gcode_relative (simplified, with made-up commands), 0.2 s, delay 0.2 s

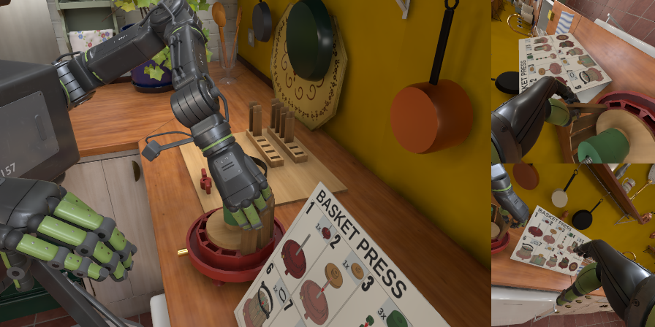R 478 -280 1223, 31 11 -94, 89 32 33, 96, tips 15 -12 123, 21 106 124, 4 106 125, -13 107 122, -28 104 102. L 573 11 1083, 26 33 -91, -60 79 11, 7, tips 15 -34 124, 23 -56 126, 7 -56 126, -10 -43 56, -22 -42 51. Base. Camera 730 -478 1502, -28 81 -51, 95 32 -1

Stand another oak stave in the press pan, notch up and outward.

T2 G91 G1 X-3.2 Y3.0 Z-1.9 A-1.8 B-1.0 C0.0 S0.0
